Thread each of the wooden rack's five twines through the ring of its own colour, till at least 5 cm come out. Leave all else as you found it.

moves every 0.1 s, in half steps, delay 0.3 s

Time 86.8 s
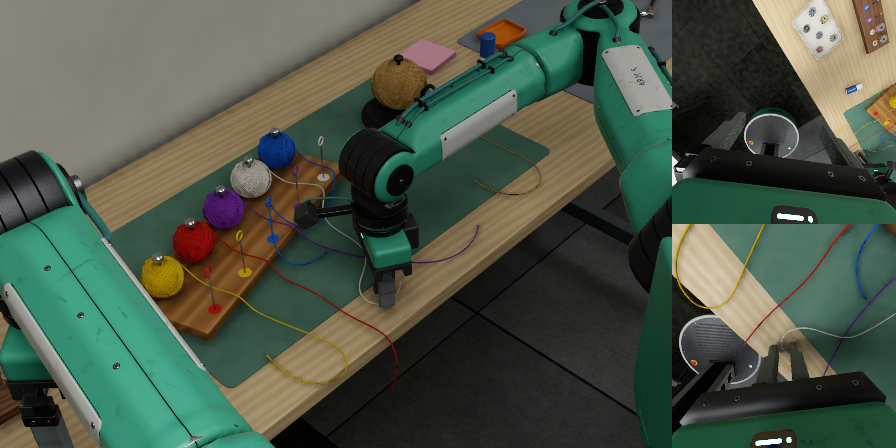C542 R504739487500600499472501596017e579678542 L440667384500600500500500600110e499627314

hold
R501498498
hold
R501500498
R502504496
R502508496
R501508498
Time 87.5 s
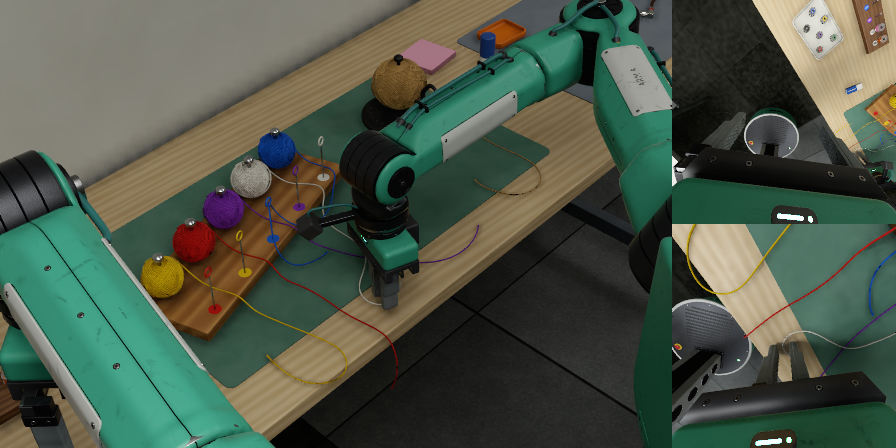C542 R504739487501600499458501591017e579678542 L440667384500600500500500600110e499627314

R501508498
R503508499
R503498499
hold
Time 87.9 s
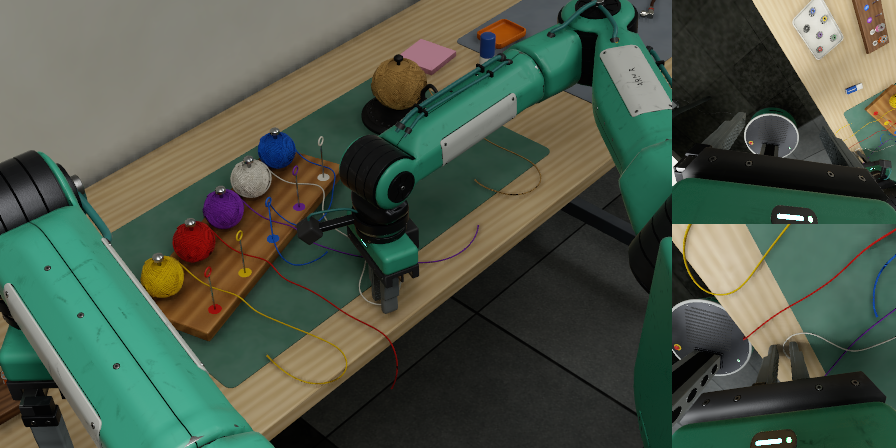C542 R504741487500600499458501591017e579678542 L440667384500600500500500600110e499627314

hold
hold
hold
hold
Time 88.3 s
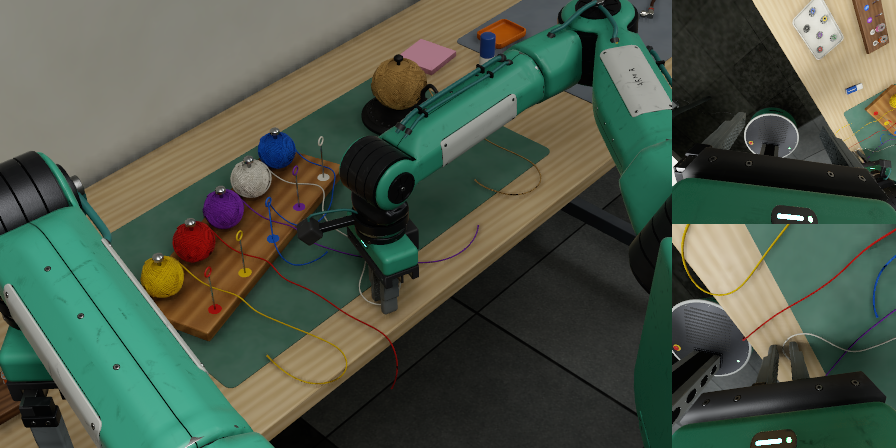C542 R504741487500600500458501591017e579678542 L440667384500600500500500600110e499627314

R501498498500500500491
hold
hold
hold
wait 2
